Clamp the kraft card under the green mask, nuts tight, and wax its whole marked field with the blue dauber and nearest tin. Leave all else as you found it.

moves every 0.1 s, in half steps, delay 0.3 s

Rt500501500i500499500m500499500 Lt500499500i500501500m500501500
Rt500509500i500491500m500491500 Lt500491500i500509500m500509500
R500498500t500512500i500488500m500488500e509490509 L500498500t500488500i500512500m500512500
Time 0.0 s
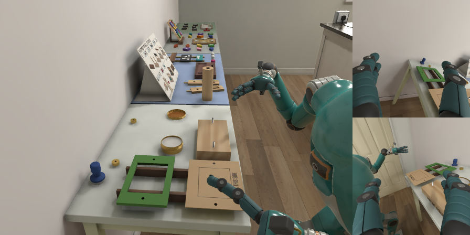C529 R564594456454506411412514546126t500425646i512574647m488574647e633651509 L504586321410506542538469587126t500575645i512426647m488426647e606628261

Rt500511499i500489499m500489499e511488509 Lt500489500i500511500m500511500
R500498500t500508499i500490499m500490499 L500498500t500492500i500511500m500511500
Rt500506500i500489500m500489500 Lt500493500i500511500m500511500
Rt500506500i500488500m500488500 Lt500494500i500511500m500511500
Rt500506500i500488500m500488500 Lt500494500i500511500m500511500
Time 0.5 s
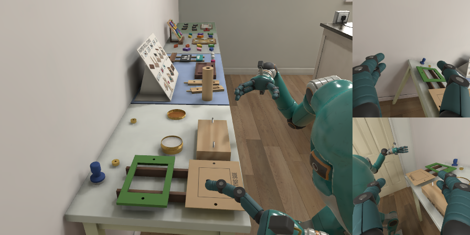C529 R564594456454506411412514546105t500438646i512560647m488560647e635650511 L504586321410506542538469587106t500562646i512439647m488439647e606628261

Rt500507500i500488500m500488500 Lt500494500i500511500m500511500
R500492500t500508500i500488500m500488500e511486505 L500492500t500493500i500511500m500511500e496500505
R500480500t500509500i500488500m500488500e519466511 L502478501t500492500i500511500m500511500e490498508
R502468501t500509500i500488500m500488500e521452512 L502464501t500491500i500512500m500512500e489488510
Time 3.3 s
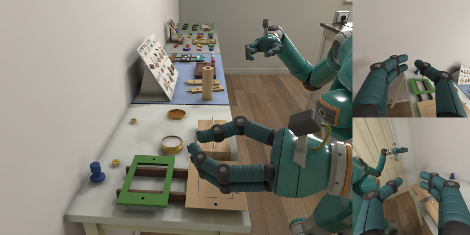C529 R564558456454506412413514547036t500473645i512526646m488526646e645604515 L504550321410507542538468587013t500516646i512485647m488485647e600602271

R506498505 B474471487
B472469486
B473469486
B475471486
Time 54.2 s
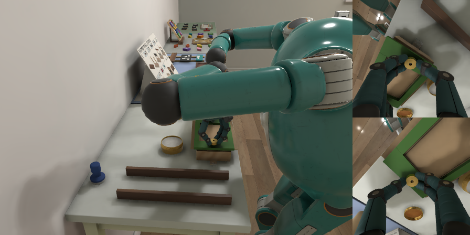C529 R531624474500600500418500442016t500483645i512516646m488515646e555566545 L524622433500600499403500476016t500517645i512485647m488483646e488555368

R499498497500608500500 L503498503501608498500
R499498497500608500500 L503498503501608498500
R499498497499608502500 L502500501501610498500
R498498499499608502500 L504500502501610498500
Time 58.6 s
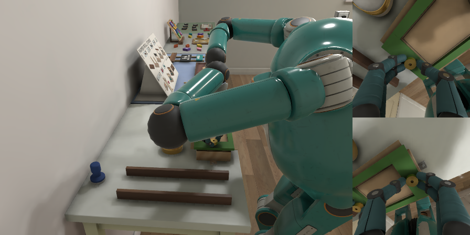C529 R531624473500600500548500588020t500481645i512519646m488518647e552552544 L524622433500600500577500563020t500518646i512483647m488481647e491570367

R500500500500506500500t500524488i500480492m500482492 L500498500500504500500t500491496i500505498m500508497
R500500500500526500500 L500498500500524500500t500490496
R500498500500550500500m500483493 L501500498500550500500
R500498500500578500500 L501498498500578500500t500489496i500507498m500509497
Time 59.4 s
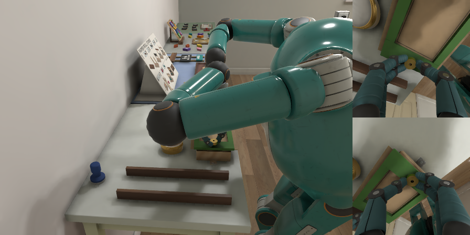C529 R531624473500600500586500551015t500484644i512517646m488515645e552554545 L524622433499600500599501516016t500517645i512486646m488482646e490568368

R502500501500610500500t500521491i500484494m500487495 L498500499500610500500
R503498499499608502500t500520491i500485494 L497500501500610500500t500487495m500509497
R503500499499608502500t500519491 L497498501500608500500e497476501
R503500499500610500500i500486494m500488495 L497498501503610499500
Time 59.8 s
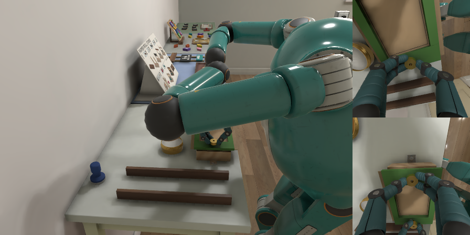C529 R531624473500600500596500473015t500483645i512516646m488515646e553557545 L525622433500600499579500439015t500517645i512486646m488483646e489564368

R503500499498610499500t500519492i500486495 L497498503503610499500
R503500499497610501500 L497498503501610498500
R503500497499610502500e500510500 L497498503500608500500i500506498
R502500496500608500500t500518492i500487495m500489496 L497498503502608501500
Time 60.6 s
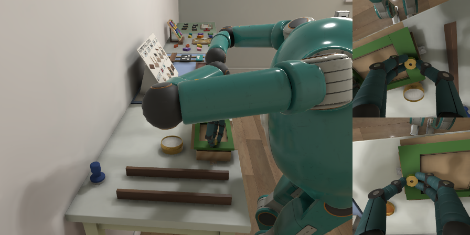C529 R531624474500600501469501405015t500483645i512516646m488515646e554563545 L524622432500600499436500423015t500517646i512486646m488483646e489557368

R501500498499610502500 L500498504503610499500e498480505
R499500497499608502500 L500498504503610499500t500488495i500506498m500508497
R499500497500610500500 L502498505501610498500
R499500497500610500500e500512496 L503498503501610498500
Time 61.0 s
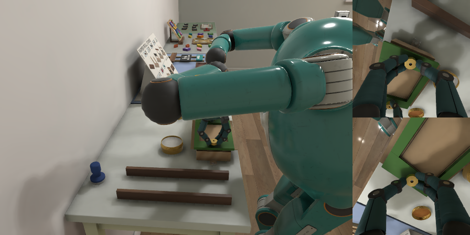C529 R531624474500600500410500457015t500483645i512516646m488515646e555567545 L524622432500600499400500494015t500517646i512486646m488483646e488554368

R499500497499608502500 L503498503501610498500
R499500497499610502500 L503498503503610499500
R500500500499610502500 L504498502503610499500
R500500500499610502500 L504498502501610498500
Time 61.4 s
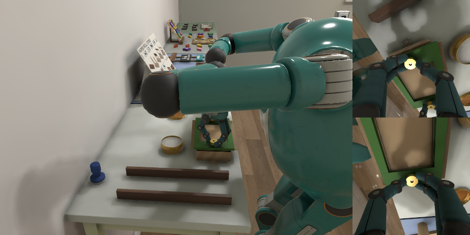C529 R531624473500600500406500535015t500483645i512516646m488515646e555570544 L524622433500600499427501568016t500517645i512485646m488482646e488551369

R500500500502606501500t500513495i500491497m500492497 L504498500500606500500t500491497i500505498m500507498
R500500500500588500500t500504498i500497499m500497499 L504498500500588500500t500497499i500502499m500502499
R500500500500568500500t500499500i500501500m500501500 L503498499501568498500t500501500i500499500m500499500
R500500500500538500500t500498500i500502500m500502500 L503500499501538498500t500502500i500498500m500498500
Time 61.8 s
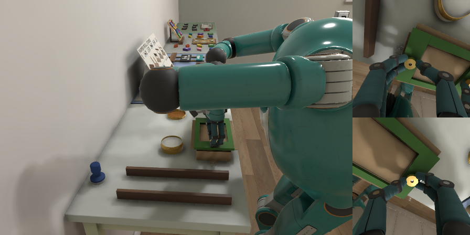C529 R531624473500600500460500592015t500483645i512516646m488515646e556575543 L524622433500600500497500600016t500517645i512485646m488482646e488549370

R500500500500508500500t500497500i500503500m500503500 L503500499500510500500t500503500i500497500m500497500
R500500500500478500500t500497500i500503500m500503500 L502500501500478500500t500504500i500496500m500496500
R500500500500452500500m500503500 L500500500500450500500i500496500m500498500e499498502
R500500500500424500500t500498500m500503500e496478505 L498500499500424500500
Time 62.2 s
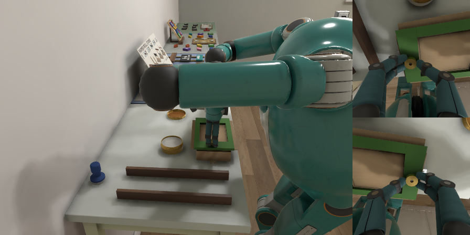C529 R531624473500600500490500599021t500480645i512519646m488517646e557577543 L524622433500600500528500596021t500520646i512483646m488480647e488549370

R502500501500404500500i500501500m500503500 L498498499499404502500i500498500
R500498500500394500500t500499500i500501500 L497498501499396502500t500501500i500498500
R502500501501392498500i500501500 L500502500500394500500
R499498502500394500500t500499500 L500500500500394500500
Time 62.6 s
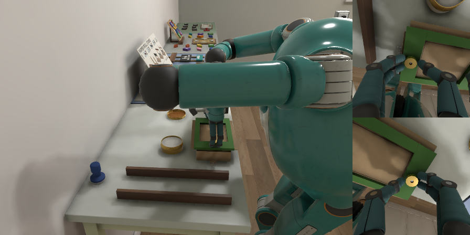C529 R531624473500600500443500582026t500478645i512521646m488521646e556573544 L524622433500600500477500597027t500523646i512479646m488478647e488549370

R500500500500394500500 L500500500500394500500
R500500500500394500500 L500500500500394500500m500499500
R500500500501394498500 L500500500497394501500
R499500502501394498500i500501500 L501500498497394501500e500506500
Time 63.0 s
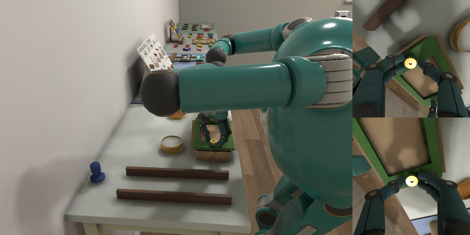C529 R531624473500600500401500517028t500477645i512522646m488522646e555569545 L524622433500600500415500553028t500523646i512478646m488478647e488552369

R497500501500394500500 L501500498500394500500
R500500500500394500500e495478502 L500500500500396500500
R500500500501394498500 L500500500499394502500
R499498502501394498500 L500500500499394502500
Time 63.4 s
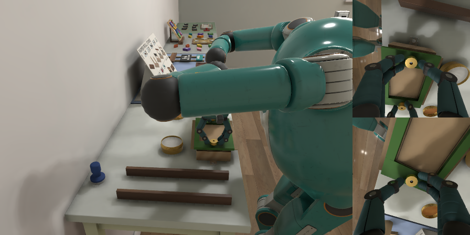C529 R531624473500600500418500442029t500476645i512522646m488522646e555566545 L524622433500600500402500478029t500523646i512478646m488477647e488554369

R497498501500392500500 L500500500500394500500
R500500500500392500500 L500500500500394500500
R499500497500394500500 L500500500499394502500e501508498
R498500499500394500500 L502500501499396502500
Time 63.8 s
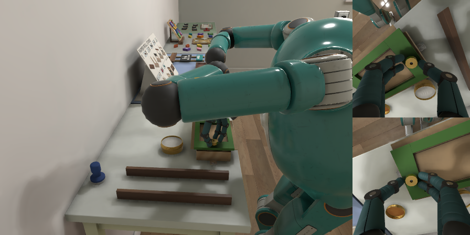C529 R531624474500600500484500401029t500476645i512523646m488522646e554562545 L524622433500600500446500416029t500523646i512478646m488477647e489558368

R500500500501394498500 L502500501500396500500
R500500500501394498500 L502500501500394500500
R499498497500394500500e495482498 L500500500500394500500
R498500499500394500500 L500500500500394500500
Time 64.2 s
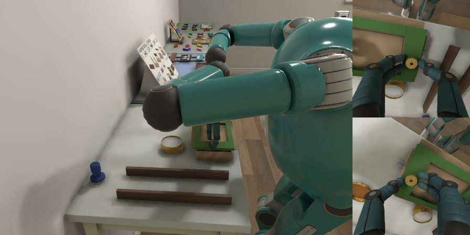C529 R531624473500600500558500419029t500476645i512523646m488522646e554559545 L524622433500600500521500402029t500523646i512478646m488477647e489561368

R500500500502398501500t500503500i500497500m500497500 L500500500500398500500t500495500i500503501m500504500e502510501
R500500500502414501500t500504500i500496500m500496500 L502500501499414502500t500494500i500504500m500505500
R500500500500434500500t500504500i500496500m500496500 L500498500499436502500t500494500i500505500m500505500
R500500500500464500500t500504500i500496500m500496500 L500498500500464500500t500500499i500505500m500505500
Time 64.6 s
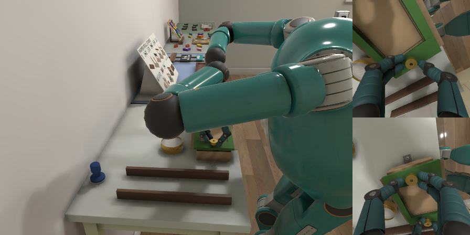C529 R531624473500600500599500483028t500477645i512522646m488521646e553556545 L524622433500600500583500445027t500522646i512478646m488478647e489564367

R500500500500488500500t500504500i500496500m500496500 Lt500493498i500504499m500504499
Rt500505498i500497499m500497499 L499502502500498500500t500486495i500508497m500509497
Rt500516493i500488495m500489495 Lt500487495m500508497
R500500500500504500500t500525487i500480491m500482492 L500500500500504500500t500490496i500504498
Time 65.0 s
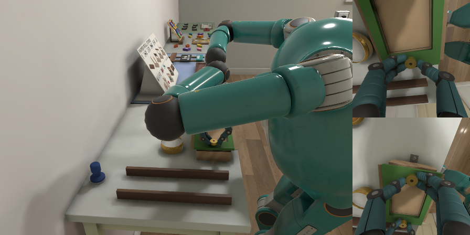C529 R531624473500600500599500514019t500481645i512518647m488517646e552555545 L524622433500600500596500473019t500519646i512484647m488482647e490565367

R500500500500524500500t500527485i500478490m500480491 L498500499500524500500t500484493i500508497m500512495
R500498500500548500500t500528485i500477490 L498500499500548500500t500480491i500512495m500515494
R502498501500574500500m500481492 L497500501500574500500t500478489i500514494m500517493
R502498501500592500500 L497500501500594500500t500475487i500516493m500519492
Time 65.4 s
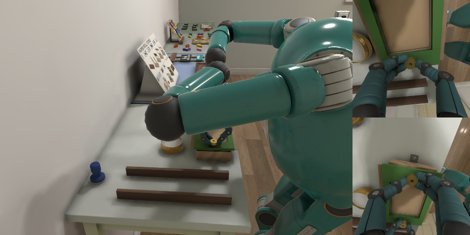C529 R531624473500600500600500507014t500484644i512517645m488514645e552556545 L525622433500600500594500466016t500517645i512485645m488483646e489565368

R502498501499602502500 L497498501500602500500t500473485i500517492m500521490
R502498501499604502500e504506502 L497498501503604499500t500472484i500517492m500522490
R503498499497604501500 L497498503503604499500
R503498499498604499500 L497498503500604500500
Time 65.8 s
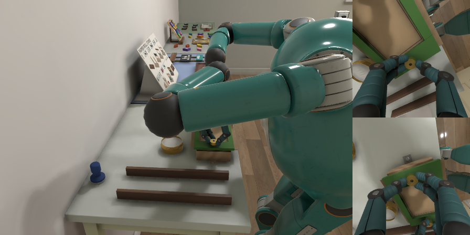C529 R531624473500600501585500447014t500484644i512516645m488513645e553558545 L525622433500600499557499418014t500516645i512487645m488483646e489563368

R503498499498604499500 L497498503500606500500
R503498497500604500500 L498498505503606499500
R503498497499604502500 L498498505503606499500
R503498497499602502500 L498498505500604500500e497478507
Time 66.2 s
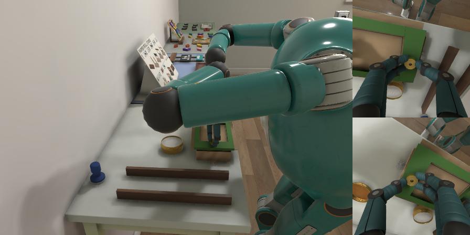C529 R531624474500600500524500403014t500484644i512516645m488513645e554561545 L524622432500600499484499401014t500516645i512487645m488484646e489559368

R503498497497602501500 L499498506500604500500
R502498496498604499500 L499498506503604499500
R502498495500604500500 L499498506503604499500
R502498495499604502500e499510497 L502498505501606498500
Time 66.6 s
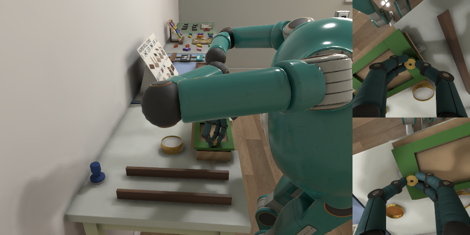C529 R531624474500600500450500413014t500484644i512516645m488513645e555564545 L524622432500600499420499440013t500516645i512486645m488484646e488556368

R502498496499604502500 L502498505501606498500
R500498496499604502500 L504498506501606498500
R500498496499604502500 L505498504503606499500
R500498496497604501500 L505498504503606499500
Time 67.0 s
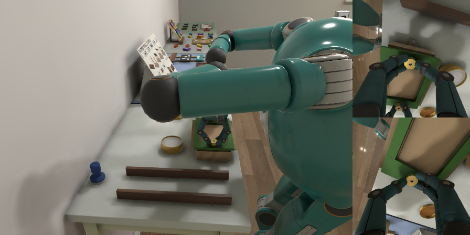C529 R531624474500600500404500472014t500484644i512516645m488514645e555567545 L524622433500600499401500511014t500516644i512486645m488484646e488554369

R498498495497606501500 L505498502501606498500
R498498495499606502500 L505498502501606498500
R495498496499606502500 L505498502501606498500t500473485i500519491
R498500499500604500500i500481491m500479490 L506498501501604498500e500482509
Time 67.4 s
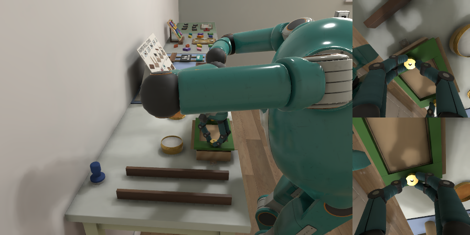C529 R532624474501600500411501546014t500484644i512516645m488513645e556571545 L523622433500600500436500577014t500516644i512485645m488483646e488552369

R501500503500588500500i500484492m500476489 L509498500500588500500i500515493m500523489
R503500503500566500500 L509498500500568500500
R503500503502538501500 L507498499500542500500
R503500503502516501500
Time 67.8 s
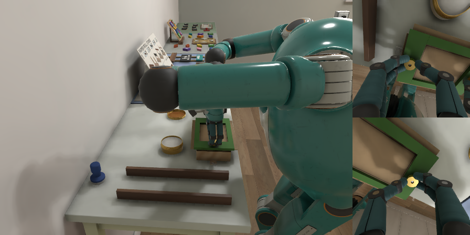C529 R531624473500600500463500593013t500484644i512512645m488516646e556575543 L523622434500600500499500600013t500515644i512488644m488483646e488549370

Li500519493m500520491
Ri500486493m500474488 L501498498
L501498498498504499500
L501498498498516499500
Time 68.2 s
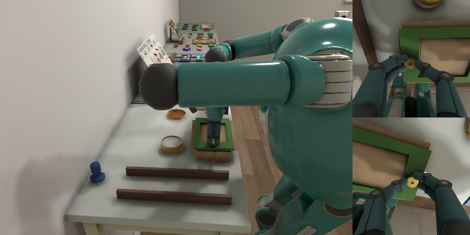C529 R530624472500600500478500598013t500484644i512511645m488517646e556576543 L524622434499600500517500599013t500515644i512485645m488485645e488548371

L501498498500528500500
L501498498500534500500
L501498498500534500500t500474486i500520491
L501498498500522500500
L498498499500510500500
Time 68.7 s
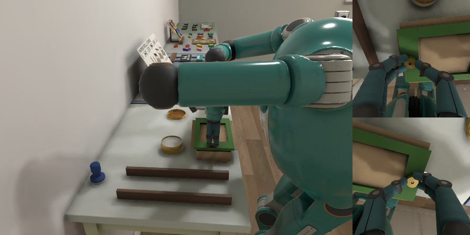C529 R530624472500600500478500598013t500484644i512511645m488517646e556576543 L524622433500600500528500596013t500515644i512485645m488485645e488548371

hold
hold
Lt500480490i500517493m500514494
Ri500487494 Lt500493497i500506498m500505498
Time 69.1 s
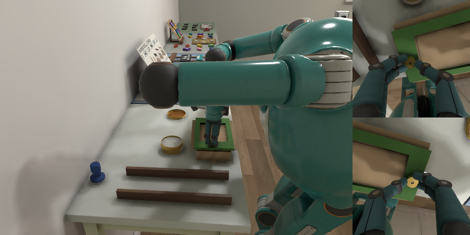C529 R530624472500600500478500598013t500484644i512511645m488517646e556576543 L525622433500600500539500592013t500516644i512484645m488486645e488548371

Lt500501500i500499500m500499500
Lt500502500i500498500m500497500
Lt500502500i500497500m500496500
Lt500502500i500497500m500495500
hold
Li500499500m500497500
L502500501500498500500m500499500
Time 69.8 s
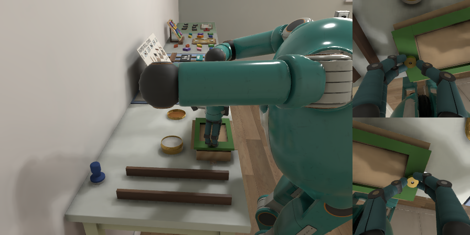C529 R530624472500600500478500598013t500484644i512511645m488517646e556576543 L525622433500600500540500592020t500519645i512481645m488483645e488548371

Rt500527486m500473487 L502500501500480500500t500501500i500499500m500499500
L502500501500456500500t500502501i500498501m500499501
L500500500500430500500t500503501m500498501
L500500500499412502500
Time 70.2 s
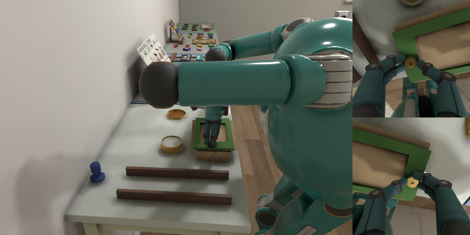C529 R530624472500600500478500598013t500484644i512511645m488517646e556576543 L524622433500600500538500592023t500520645i512480645m488480645e488548371

L499500502499406502500
L501500503500406500500i500499500m500499500
L500500500500404500500e501504498
L500498500499402502500
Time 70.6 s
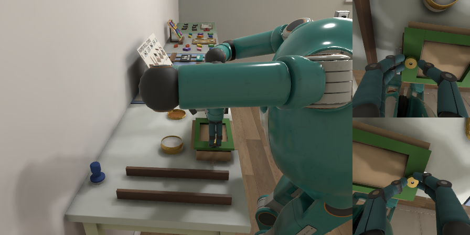C529 R530624472500600500478500598013t500484644i512511645m488517646e556576543 L524622433500600500485500599027t500523646i512478646m488479646e488550370

L500498500499402502500
L502500501500406500500t500495500i500504500m500504500
Ri500488495 L503500499500422500500
L500500500500442500500t500494500i500504500m500504500
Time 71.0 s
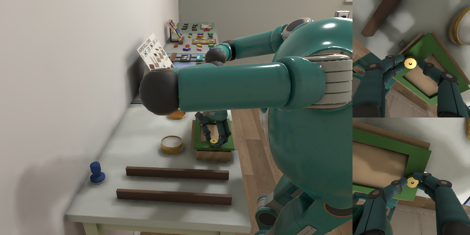C529 R530624472500600500478500598013t500484644i512511645m488517646e556576543 L524622433499600500424500565028t500523646i512478646m488478646e488552370

L500500500500468500500t500499500i500505500m500504500
Lt500496499i500502500m500501500
Lt500489495i500507497m500506497
Lt500488495m500507497
